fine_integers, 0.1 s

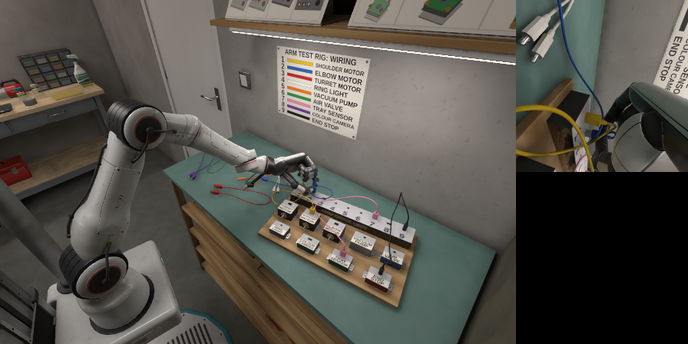R 776 8 82, 36 -80 -47, 92 40 2, 0, tips 24 53 154, 26 81 157, 9 64 89, -15 61 79, -32 59 72. Base. Camera 242 -526 731, 38 70 -60, 85 -52 -7
77574,802,8182,11868,17788,-6784,0,2394,5328,15420,2558,8060,15749,904,6408,8891,-1473,6120,7936,-3153,5924,7211,0,0,0

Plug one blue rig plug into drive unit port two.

77506,795,7940,11865,17790,-6777,0,2731,7328,14310,3028,5919,14422,905,6348,8962,-1504,6161,7907,-3092,5918,7205,2,-6,1
